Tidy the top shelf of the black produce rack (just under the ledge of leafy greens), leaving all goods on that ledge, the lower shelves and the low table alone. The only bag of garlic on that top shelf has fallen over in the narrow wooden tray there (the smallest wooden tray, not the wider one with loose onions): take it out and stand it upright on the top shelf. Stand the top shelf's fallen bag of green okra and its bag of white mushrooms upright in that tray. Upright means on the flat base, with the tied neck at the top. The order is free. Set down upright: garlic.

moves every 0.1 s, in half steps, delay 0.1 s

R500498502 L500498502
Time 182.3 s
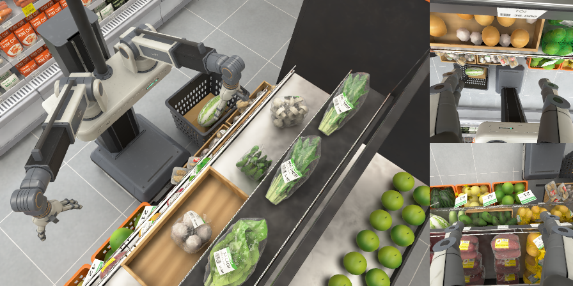C564 R373797317500600500562500578126t500425646i512574647m488574647e371745340 L518796437500600500436500423126t500575645i512426647m488426647e500746452

Rt500498499i500503499m500503499
Rt500490494i500510495m500510495
Rt500481487i500520488m500520488
Rt500477483i500524484m500524484
Rt500481485i500520486m500520486
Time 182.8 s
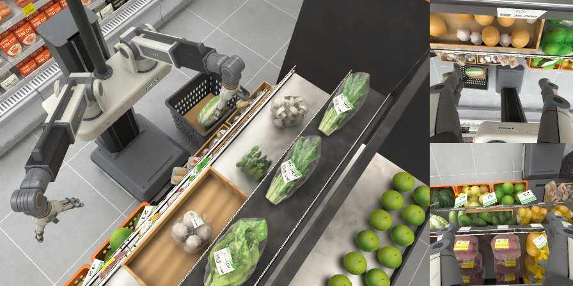C564 R373797317500600500562500578126t500413638i512586640m488586640e371745340 L518796437500600500436500423126t500575645i512426647m488426647e500746452

hold
hold
hold
R503496503t500501500i500499500m500499500 L500496502498500500500t500499500i500501500m500501500
R521490507497504497500t500509508i500490506m500490506 L505490497493496494500t500497501i500502501m500502501
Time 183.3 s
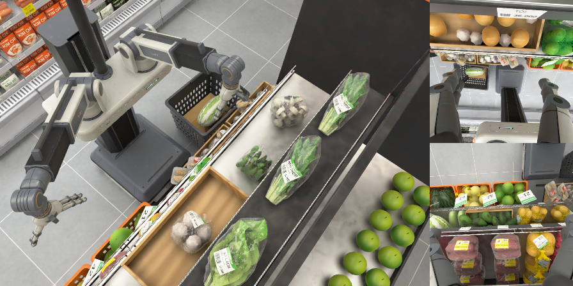C564 R373797317500600500562500578126t500398626i512602629m488602629e371745340 L518796437500600500436500423126t500575645i512426647m488426647e500746452

R543486511493508494500t500512510i500487508m500487508 L510482492488492487500t500489504i500508503m500508503
R568480517490514492500t500512510i500487508m500487508 L517472487484488480500t500498501i500502501m500502501
R586476518486516489500t500513510i500488508m500488508 L522462484479484475500t500491503i500508502m500508502
R604470522485520485500t500512508i500488508m500488508 L527454481473480472500t500484503i500512503m500512503
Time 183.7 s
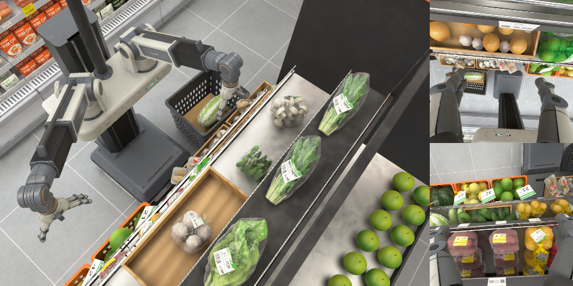C564 R381795319503600496566501575126t500408635i512590636m488590636e376744344 L520793435508599493440499420121t500569648i512431648m488431648e498744454

R613466524485522483500t500503502i500498501m500498501 L531450478470478467500t500480504i500516504m500516504
R621464526485524483500t500511505i500491504m500491504 L538450477469474465500t500507496i500495497m500495497
R624464524483524482500t500501501i500499501m500499501 L541454478471472461500t500509497i500494498m500494498
R626464525483524482500t500509504i500493504m500493504 L547462481476470460500t500516495i500488496m500488496
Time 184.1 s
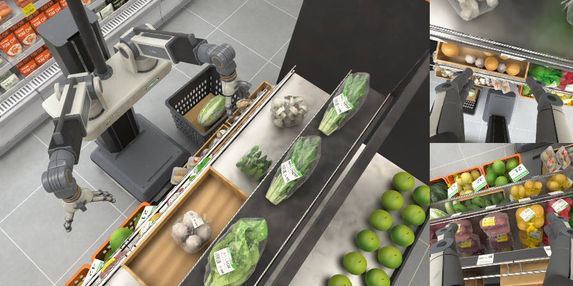C564 R403789323512598485577500564126t500418641i512581642m488581642e390740354 L527783430531592478452495412096t500555651i512442651m488442651e492740458

R624464524483524482500t500517505i500486505m500486505 L550474484483470457500
R624462524483526482500t500499500i500501500m500501500 L552482485489470457500i500496498m500496498
R626462523481526482500t500507503i500494503m500494503 L554486487493470456500
R626464521481528482500t500491497i500506498m500506498 L551486490495472456500
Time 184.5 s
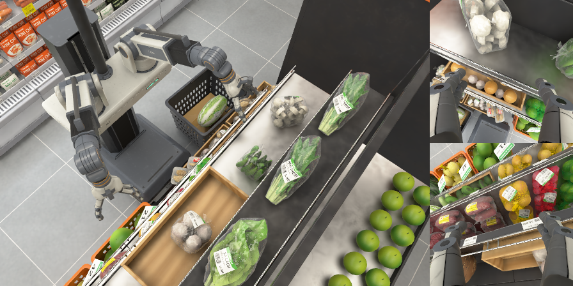C564 R429782327520594471587497550124t500431646i512571646m488571646e407737365 L538777426560576476470494405122t500570646i512431647m488431647e485743456

R627466519479530483500i500503499m500503499 L551488492497472456500
R628470513477534485500t500493497 L546490494499472459500
R628476505472538486500 L545492491498474461500
R618482494468544489500 L538494494497478467500
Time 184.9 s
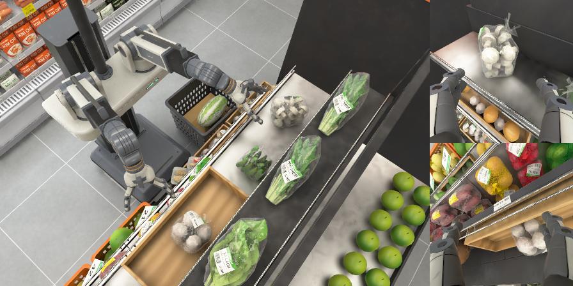C564 R455776331521586454595493531126t500423644i512576645m488576645e427735375 L549775424583555489488498401124t500571646i512430647m488430647e483752448

R603486485467548491500 L533498497496480472500
R586488482467550493500 L530500502496482481500
R570490478466548495500 L524502503497484487500
R558492480468546497500 L514500503497490493500
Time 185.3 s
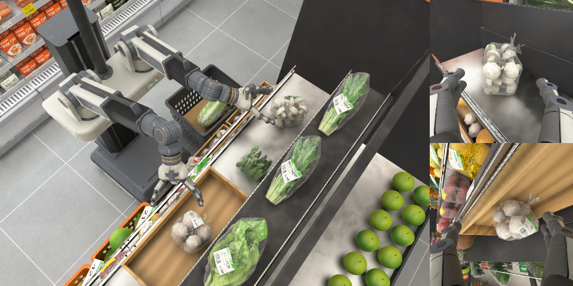C564 R476773328507573432600491501126t500421643i512577645m488577645e453738383 L557774423593537501502496400124t500571646i512430647m488430647e485760442

R549492482469544500500
R540494486474540498500
R533496489478534497500
R524498493482528496500 L498498502
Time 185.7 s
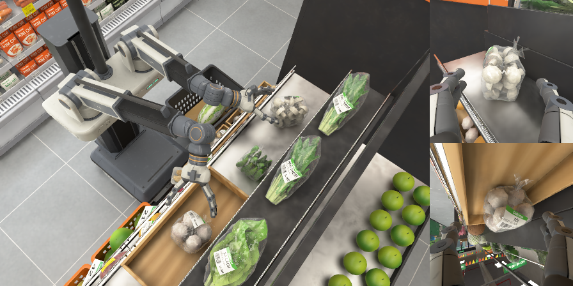C564 R487772324485557419595487473126t500421643i512577645m488577645e475744385 L559774424594535504507495400124t500571646i512430647m488430647e486761440

R515498495486520497500
R508498500492512498500
hold
hold
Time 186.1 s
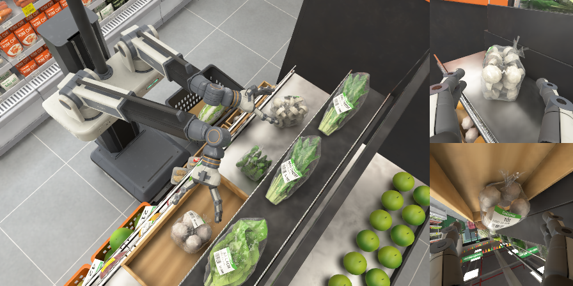C564 R491772322474550417590482461126t500421643i512577645m488577645e485748384 L559775424594535504506495400124t500571646i512430647m488430647e486761440

hold
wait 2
R496494501 L495494503
R493494503
hold
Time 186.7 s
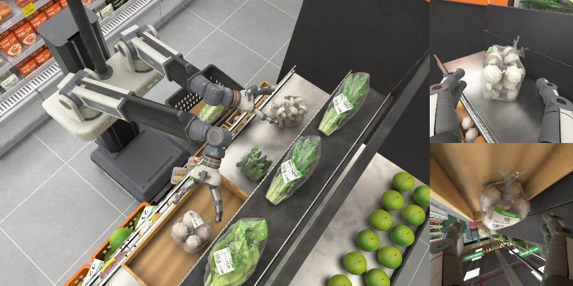C564 R491772322473550417590482460126t500421643i512577645m488577645e485748384 L559774424594535504506495400124t500571646i512430647m488430647e486761440

hold
hold
R496508489 L514502503
R493518476 L530508504
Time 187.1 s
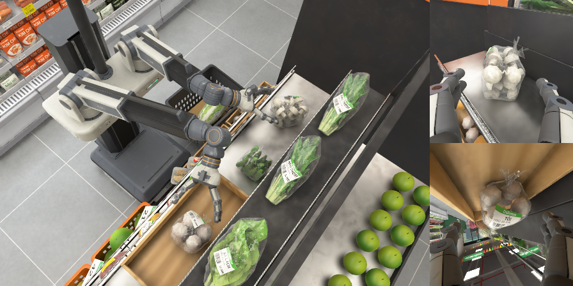C564 R490771322473550417590482460126t500421643i512577645m488577645e485748384 L558774424594535504506495400124t500571646i512430647m488430647e486761440

R491528465 L542514505
R489528465 L544514503
R487526465 L542514505
R487522466 L540512504
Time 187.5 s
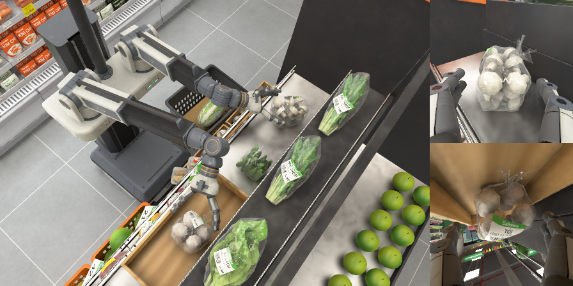C564 R489777315473550418590482460126t500421643i512577645m488577645e484752379 L567777424594535504506495400124t500571646i512430647m488430647e492763440

R490518471 L534510505
R489514475 L528506504
R490510481 L522506503
R493506486 L516504503
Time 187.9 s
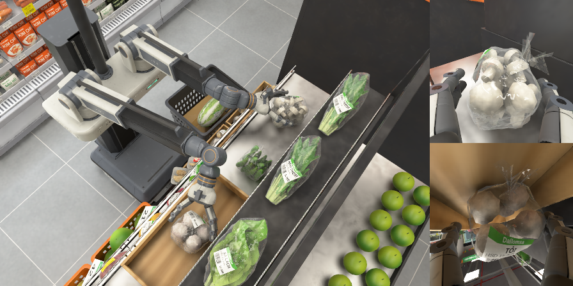C564 R487781309473550418590482460126t500421643i512577645m488577645e483756373 L574780425594535504507495400124t500571646i512430647m488430647e499765440

R495502493 L508502502
hold
hold
hold
Rt500510502i500495502m500495502 Lt500494500i500505500m500505500
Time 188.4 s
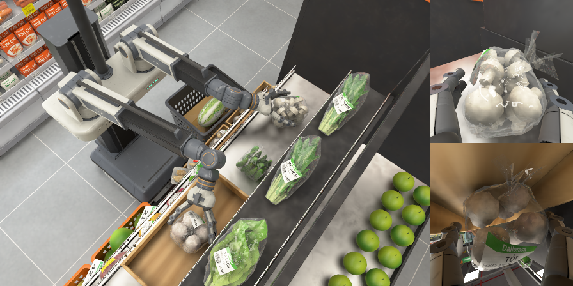C564 R486782308473550417590482460126t500421643i512578645m488577645e482757371 L576781425594535504506495400124t500571646i512430647m488430647e501766440

hold
Li500505500m500505500
Rt500504500i500502499m500502499 Lt500498500i500505500m500505500
Rt500503500 Lt500498500i500505500m500505500
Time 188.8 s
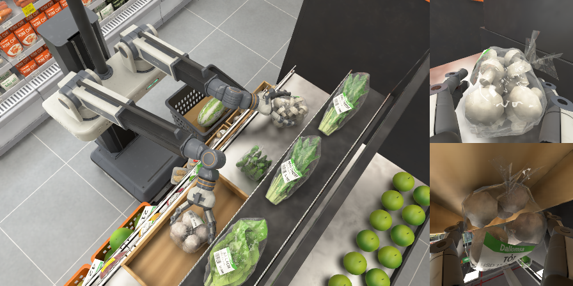C564 R487782308473550417590482460126t500431645i512574646m488574646e482757371 L576781425594535504506495400112t500565646i512436647m488436647e501766440

Li500505500m500505500
R498498502t500502500 Lt500497500i500505500m500505500
Rt500502500 Lt500497500i500505500m500505500
Rt500502500 Lt500497500i500505500m500505500
Rt500501501i500501500m500501500 Lt500497500i500505500m500505500
Ri500498501m500498501 Lt500497500i500505500m500505500
Rt500506502i500494502m500494502 Lt500496500i500505500m500505500
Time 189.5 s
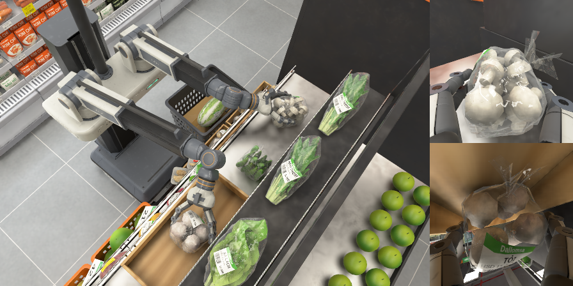C564 R486782308473550418590482460126t500434645i512578645m488578645e482757371 L576781425594535504506495400097t500560646i512446647m488446647e501766440

Rt500512503i500490504m500490504 Lt500496500i500505500m500505500
Rt500512503i500491503m500491503 Lt500496500i500505500m500505500
Rt500514502i500490504m500489504 Lt500496500i500505500m500505500
Rt500513501 Lt500501500i500505500m500505500
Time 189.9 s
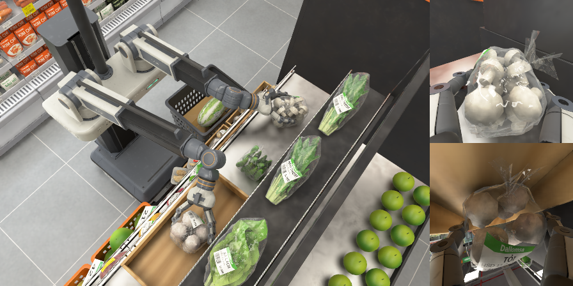C564 R487782308473550418590482460119t500437647i512573646m488573646e482757371 L576781425594535504506495400087t500556646i512452647m488451647e501766440

Li500505500m500500501
Lt500498500i500501500m500501500
Rt500513501m500492503 Lt500490500i500503500m500504500
Lt500484500i500506500m500509500
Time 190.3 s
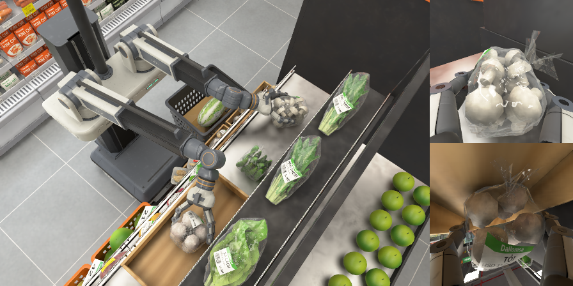C564 R486782308473550417590482460116t500438647i512571647m488571647e482757371 L576781425594535504506495400087t500557646i512454647m488451647e501766440

Lt500483500i500510500m500511500
Lt500487500i500511499m500512499
Lt500487500i500513499m500515499
Lm500514499
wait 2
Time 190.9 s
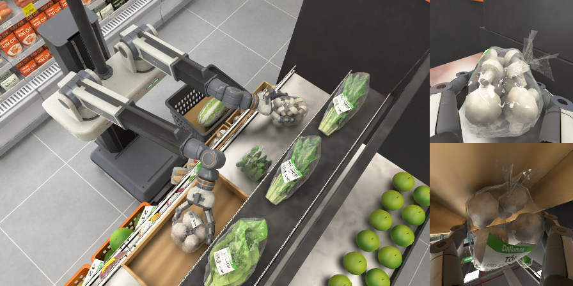C564 R486782308473550417590482460112t500440647i512570648m488569648e482757371 L576781425594535504506495400075t500549645i512458646m488456647e501766440

Rt500511501i500493502
Rt500514501i500491502m500492502
Rt500520501i500487504m500487504 Lt500486499i500512499m500513499
Rt500521501i500487504
Rt500522500i500487503m500487503
hold
Rt500521500
Rt500521500i500487503
hold
Rt500520500i500487502m500489502
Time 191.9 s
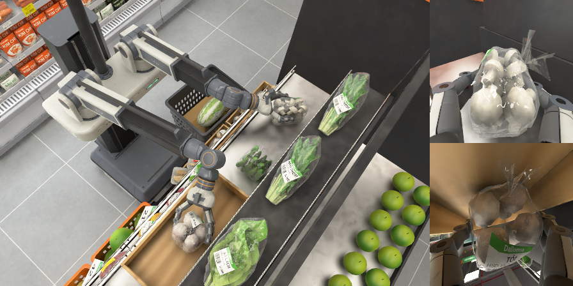C564 R486782308473550417590482460103t500445647i512565649m488564649e482757371 L576781425594535504506495400067t500544645i512461647m488460647e501766440

hold
Lt500486499i500513498m500514498
Rt500521499i500488502m500490501
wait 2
Rt500520499i500486502m500489501
L498494502
R497488505500500502500 L497492503
R498480510497498503500t500521498i500486501m500490501 L499488506
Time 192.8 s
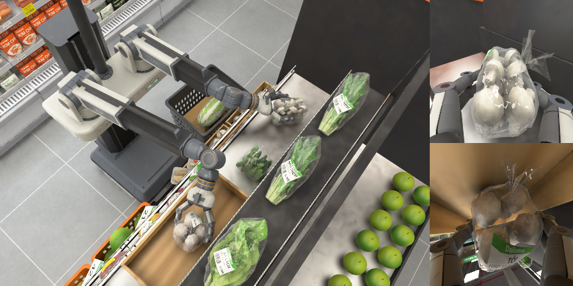C564 R486782308473550418590482460097t500448647i512563649m488560649e482757371 L576781425594535504506495400063t500543645i512464646m488462646e501766440

R499468516 L500484508500502498500
R497458522495496503500 L500480510500504498500
R498446530493496503500t500521498i500484501m500490501 L499476512500506498500
R500442537491494502500 L501472516500508500500
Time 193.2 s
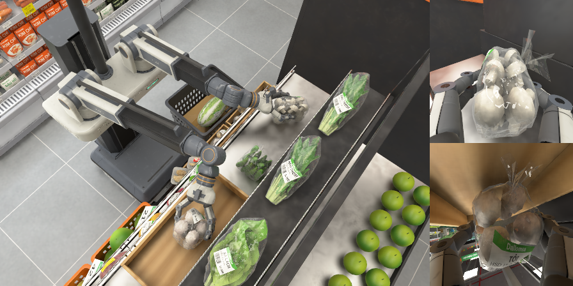C564 R486778310474548416591483462094t500450647i512562648m488559648e481754374 L576779425594534503505495400063t500543645i512464646m488462646e501764441

R506438550494494499500i500484501m500489500 L504468519500510500500
R509438563499496496500 L506466522500512498500
R515442581508498491500t500522498i500484502m500489501 L507464526502512498500
R519450592515500487500t500523497i500483501 L506462530502514500500
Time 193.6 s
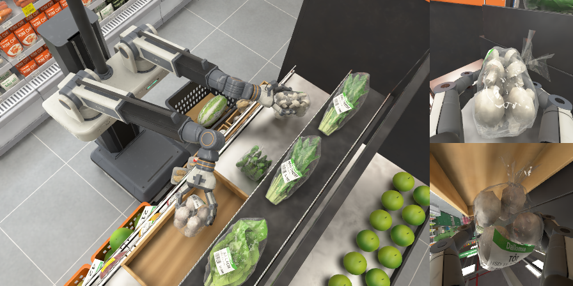C564 R488767319477545414592481466091t500450647i512560647m488557648e480746383 L577774428594534497498496400062t500543645i512464646m488462646e502760447

R523460603522502482500 L507460534502516502500
R522470609527504479500 L508458541502518502500
R524480609531506478500 L505464546505516505500
R524486607534506477500 L500470549504516509500
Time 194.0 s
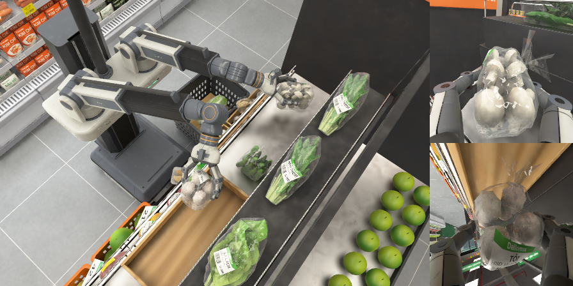C564 R492759339482559421590477462089t500451646i512559647m488556648e482733396 L579767435593535488488497401062t500543645i512464646m488462646e504754457

R525490602534506477500 L496480548503516513500
R527494596532508476500 L492486549503514515500
R530498590532508474500 L490490547504514511500
R531500584532508474500 L491490543501512506500
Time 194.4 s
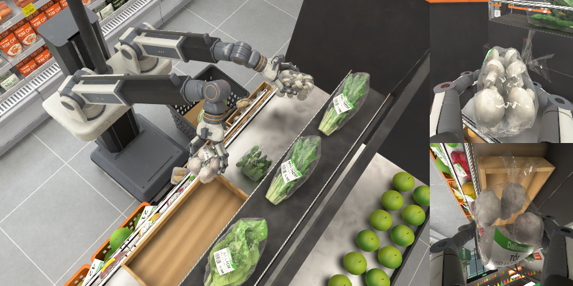C564 R498759360489577437584473453089t500452646i512559647m488556648e483723406 L579763444588543479477499403062t500543645i512464646m488462646e506748469

R532502580532506474500 L493490541498510502500
R535504575532506474500 L496490540496510499500
R538504570533504472500 L496492536497510495500
R541502566531504472500 L497490532495508493500
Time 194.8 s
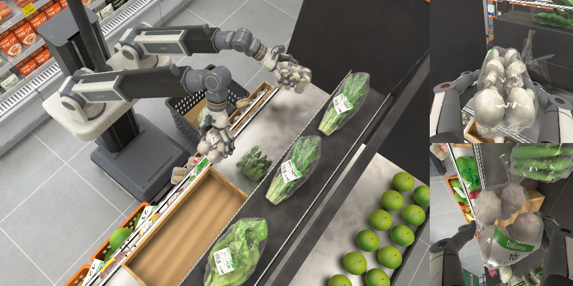C564 R505760376501590456576471442088t500452646i512559647m488556648e483717410 L578762452585545472469498405062t500543645i512464646m488462646e506746479

R543500565529504471500t500523497i500482501m500488500 L498490530495506493500
R546500563529506471500 L498490528495506493500
R549500559529506469500 L497490526495506493500
R551500556529506469500 L497490522495504493500
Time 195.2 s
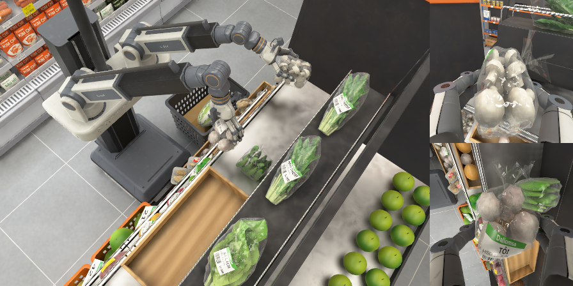C564 R515762390518595475569470434084t500454646i512557647m488554648e483716412 L579761458585540466464496407062t500543645i512464646m488462646e505748487

R557500551527508469500 L498490518495504493500
R562500546525508469500 L497492516495504495500
R567500543522510466500
R567500539520512465500 L495494505
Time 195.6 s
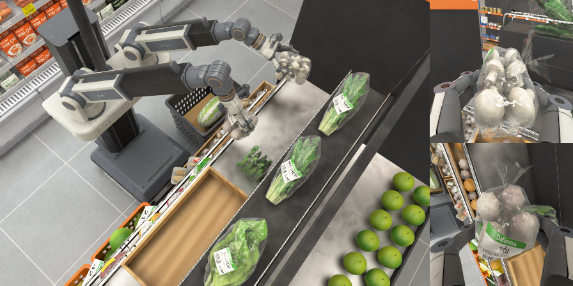C564 R527763401536593491559470425084t500454646i512556647m488554647e484718413 L579760462586535462461495408062t500543645i512464646m488462646e505750492

R571504533517512467500
R572508528517512467500
R573514522513514470500
R568518517510516471500
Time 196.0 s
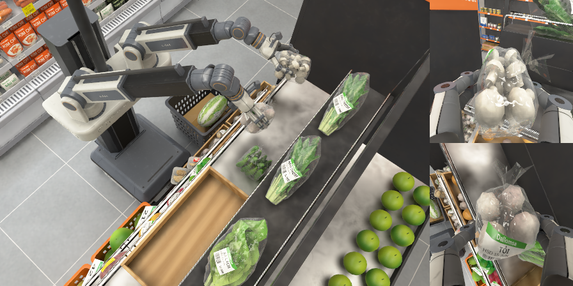C564 R542764408555583499545469416084t500454646i512556647m488554647e487724415 L579759462586535462461495408062t500543645i512464646m488462646e505750493

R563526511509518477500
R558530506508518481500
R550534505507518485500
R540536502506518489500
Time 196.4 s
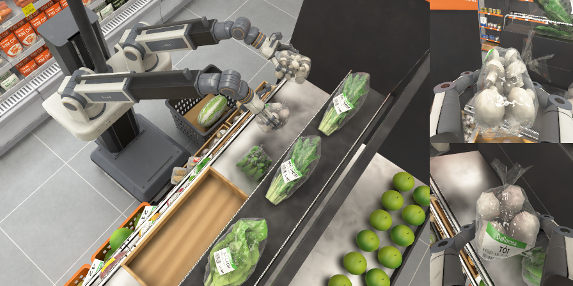C564 R556770411567574497530470409084t500454646i512556647m488554647e492734418 L579759462586535462461495408062t500543645i512464646m488462646e505750493

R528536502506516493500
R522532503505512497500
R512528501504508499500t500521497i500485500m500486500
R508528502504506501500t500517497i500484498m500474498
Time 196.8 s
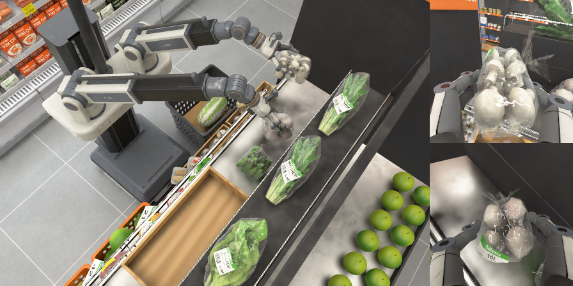C564 R564777412570571493518472406071t500463645i512549648m488555647e497742421 L579759462586535462461495408062t500543645i512464646m488462646e505750493

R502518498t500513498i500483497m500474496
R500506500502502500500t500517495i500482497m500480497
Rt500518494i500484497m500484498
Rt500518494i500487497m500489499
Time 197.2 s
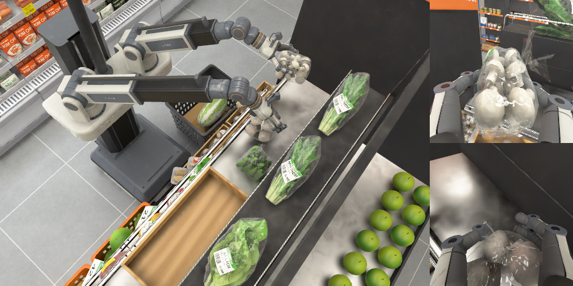C564 R566781412570571492516475405032t500481642i512529645m488530645e499745421 L579759462586535462461495408062t500543645i512464646m488462646e505750493

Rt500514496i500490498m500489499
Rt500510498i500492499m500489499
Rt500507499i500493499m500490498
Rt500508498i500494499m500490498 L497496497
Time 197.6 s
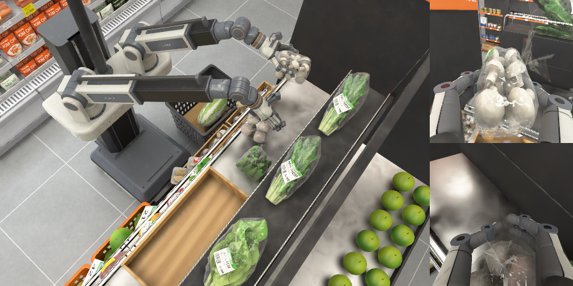C564 R566781412569572493516475404005t500495639i512515643m488520644e500744421 L579759462586535462461495408062t500543645i512464646m488462646e505750493

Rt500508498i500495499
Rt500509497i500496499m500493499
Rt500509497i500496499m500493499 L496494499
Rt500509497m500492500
